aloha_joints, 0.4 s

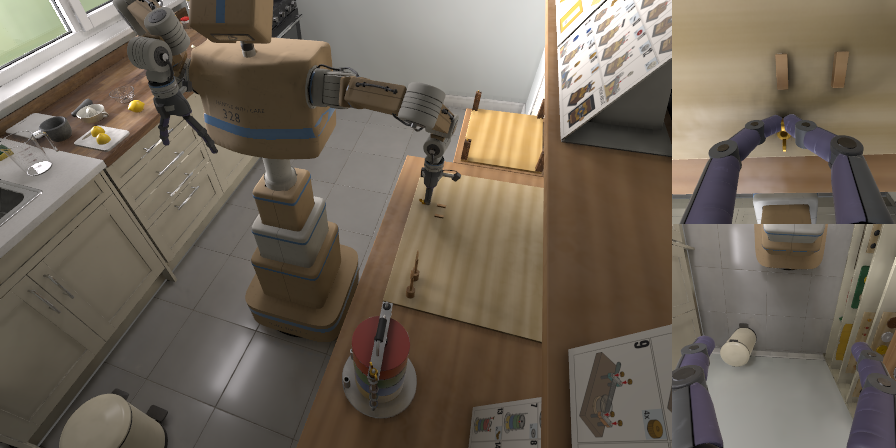R joints 153 -13 -124 72 -64 73 83, 344 -29 393, 0 0 -100, 0 100 0, 126, tips 0 -74 146, 0 74 147. L joints 117 54 107 119 48 -4 -80, 17 576 28, 0 0 -100, 100 0 0, 0, tips 0 7 145, 0 -8 146. Torso joints 575. Base. Camera 982 634 957, -62 -26 -74, -32 95 -7
[2.050, 0.943, 1.865, 2.085, 0.845, -0.073, -1.393, 0.00, 0.000, 0.007, 0.145, 0.000, -0.008, 0.146, 2.676, -0.233, -2.158, 1.252, -1.113, 1.270, 1.453, 1.00, 0.000, -0.074, 0.146, 0.000, 0.074, 0.147, 0.575, 0.000, 0.000, 0.000]

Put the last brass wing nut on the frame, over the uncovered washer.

[2.108, 0.787, 1.748, 2.177, 0.903, 0.002, -1.284, 0.00, 0.000, -0.008, 0.137, 0.000, 0.015, 0.134, 2.675, -0.232, -2.159, 1.253, -1.113, 1.269, 1.452, 1.00, 0.000, -0.074, 0.146, 0.000, 0.074, 0.147, 0.575, 0.000, 0.000, 0.000]
